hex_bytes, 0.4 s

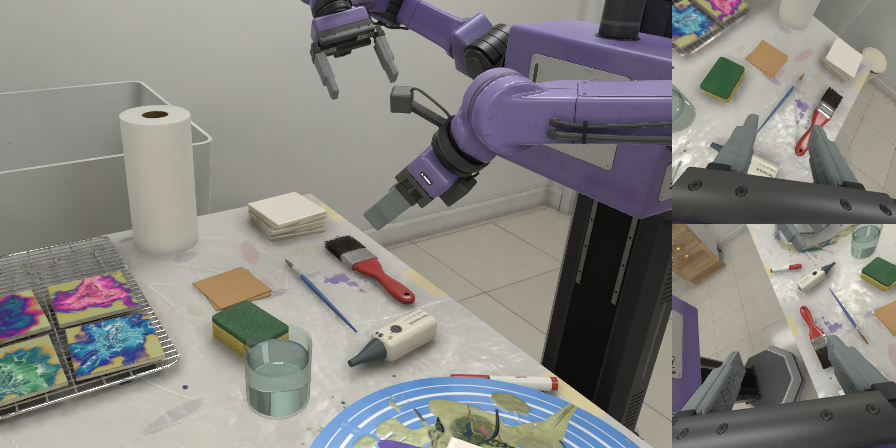R 53 259 1067, 38 68 -63, -92 22 -31, 94. L 81 345 767, -51 74 44, 52 -14 84, 57. Camera 1305, 1 44 90, 100 -3 0

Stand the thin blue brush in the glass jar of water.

8008008008008008000007E87F5C9E6B3723B0F81C
